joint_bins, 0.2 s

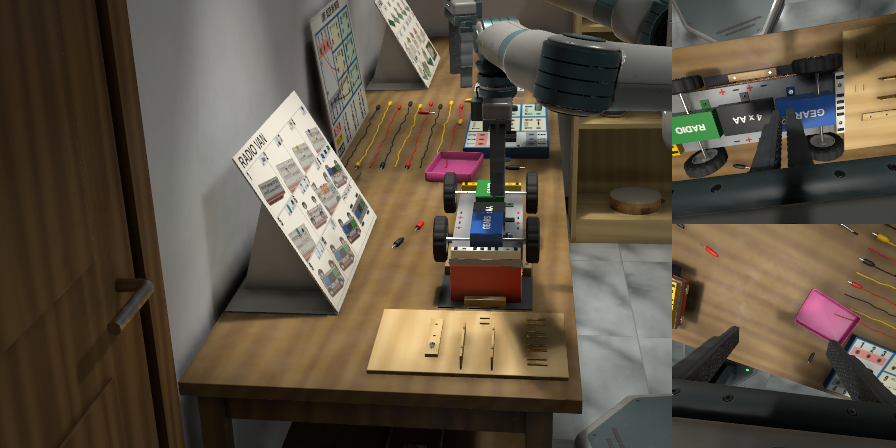R joints 109 63 -87 117 107 -104 -127, 490 -354 266, 0 0 -100, 6 -100 0, 124. L joints 104 37 -95 124 101 -87 76, 481 142 178, 1 1 -100, 17 99 1, 8. Torso joints 609. Base. Camera 718 1789 760, 3 -93 -36, -100 -1 -6

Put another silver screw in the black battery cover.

128 128 128 128 128 128 128 247 124 111 126 134 122 134 150 0 128 128 128 128
